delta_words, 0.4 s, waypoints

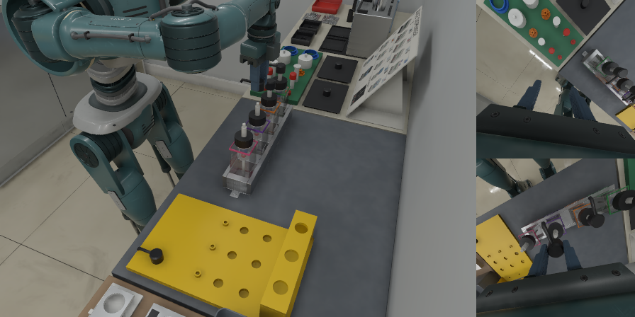R 52 476 799, 0 100 0, 56 1 83, 29. L 67 423 1172, 1 100 0, 9 0 -100, 56. Base. Camera 740, 0 68 73, 100 0 0

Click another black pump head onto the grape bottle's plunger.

R down 11 near 1 tipaway 0 close 8 L right 0
